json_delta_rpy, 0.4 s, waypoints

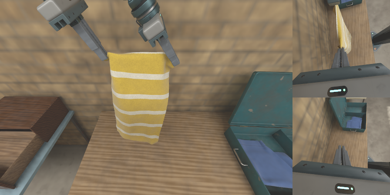R 527 -102 674, 14 -58 -80, -98 0 -17, 3. L 525 150 695, 16 -37 -91, -99 -1 -17, 3. Base. Head 0 42. Camera 143 2 845, 74 0 -67, 0 -100 0

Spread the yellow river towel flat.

{"right": {"position": {"x": -3.7, "y": 0.0, "z": 1.9}, "rotation": {"roll": 0.1, "pitch": -0.2, "yaw": 0.0}, "grip": 0.00}, "left": {"position": {"x": -3.9, "y": 0.2, "z": 1.9}, "rotation": {"roll": -0.1, "pitch": -0.1, "yaw": 0.1}, "grip": 0.01}, "head": {"pan": 0.1, "tilt": 0.1}}
